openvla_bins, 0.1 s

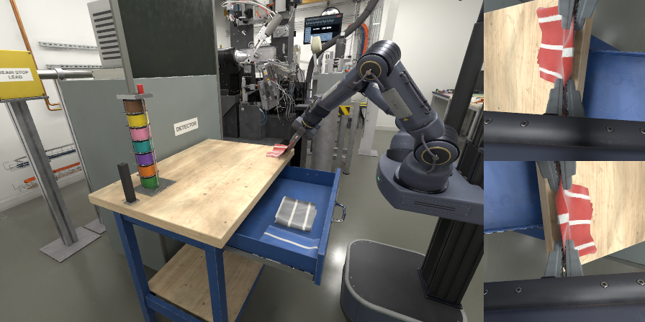R 298 -128 1194, -58 75 33, -76 -64 13, 3. L 258 -99 1121, -37 57 73, 75 65 -12, 4. Base. Camera 1247, -3 -93 -37

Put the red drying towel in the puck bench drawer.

127 123 120 126 130 123 8 127 123 120 125 130 123 6 128 128 128
